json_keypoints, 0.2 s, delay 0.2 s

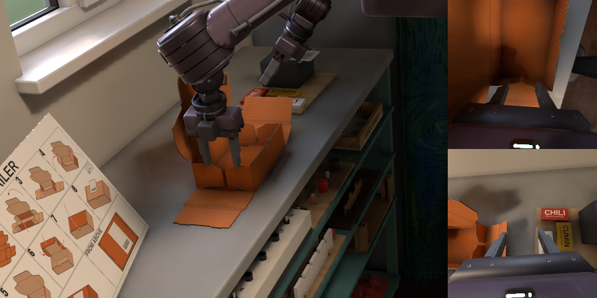R 502 -240 120, 57 17 -80, 19 -98 -7, 66. L 444 117 74, 3 -14 -99, -99 -14 -1, 55. Base. Camera -320 1284 774, 49 -76 -44, -87 -48 -14
{"right": {"points": [433.5, -260.2, 216.9, 494.1, -198.0, 123.5, 510.1, -282.6, 117.3]}, "left": {"points": [440.6, 132.8, 192.9, 407.1, 111.5, 73.5, 481.8, 121.7, 74.5]}, "base": [0.0, 0.0, 0.000]}

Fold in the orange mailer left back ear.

{"right": {"points": [435.4, -283.9, 196.7, 497.0, -217.6, 106.9, 515.3, -301.6, 98.9]}, "left": {"points": [442.4, 133.7, 184.4, 407.0, 112.3, 65.4, 482.6, 122.9, 65.5]}}
